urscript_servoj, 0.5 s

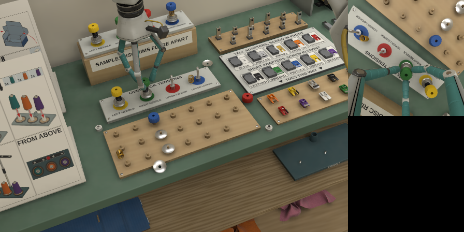R joints 8 113 -49 77 -52 58 129, 320 -721 56, 0 0 -100, 96 27 0, 27, tips 0 -21 199, 17 10 199, -17 9 200. Torso joints 350. Base. Camera 368 112 732, -10 -71 -70, -97 22 -9
servoj([0.1368, 1.9781, -0.8586, 1.3479, -0.9146, 1.0114, 2.2451])
rq_move(215)
set_thumb([0.000, -0.021, 0.199])
set_index([0.017, 0.010, 0.199])
set_middle([-0.017, 0.009, 0.200])
set_torso([0.350])
set_base([0.000, 0.000, 0.0000])

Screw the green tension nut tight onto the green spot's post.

servoj([0.3266, 1.9009, -0.8938, 1.3235, -1.0749, 1.1174, 1.0090])
rq_move(211)
set_index([0.018, 0.011, 0.199])
set_middle([-0.018, 0.010, 0.200])
set_base([0.000, 0.000, 0.0002])
